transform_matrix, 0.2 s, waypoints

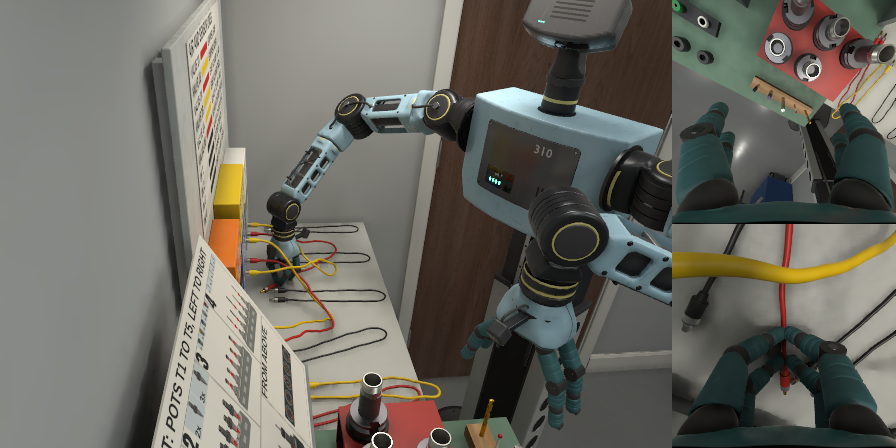R 351 -493 818, 0 0 -100, -16 99 0, 0, tips 19 -6 132, 19 6 133, -19 9 133, -19 -8 133. L 471 270 1175, 0 0 -100, 0 -100 0, 112, tips 19 66 131, 19 -66 131, -19 -66 131, -19 66 131. Base. Camera 952 484 1646, -54 -68 -49, -80 60 5
right matrix: -0.987 -0.161 0.001 0.351 -0.161 0.987 0.001 -0.493 -0.001 0.001 -1.000 0.818; gripper: 0.000; thumb: 0.019 -0.006 0.132; index: 0.019 0.006 0.133; middle: -0.019 0.009 0.133; ring: -0.019 -0.008 0.133
left matrix: 1.000 0.000 -0.002 0.471 0.000 -1.000 0.000 0.270 -0.002 0.000 -1.000 1.175; gripper: 0.112; thumb: 0.019 0.066 0.131; index: 0.019 -0.066 0.131; middle: -0.019 -0.066 0.131; ring: -0.019 0.066 0.131
base: 0.000 0.000 0.000

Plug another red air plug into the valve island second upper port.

right matrix: -0.985 -0.174 0.000 0.342 -0.174 0.985 0.002 -0.499 0.000 0.002 -1.000 0.818; gripper: 0.001; thumb: 0.019 0.010 0.124; index: 0.019 -0.017 0.119; middle: -0.019 -0.016 0.119; ring: -0.019 0.017 0.119
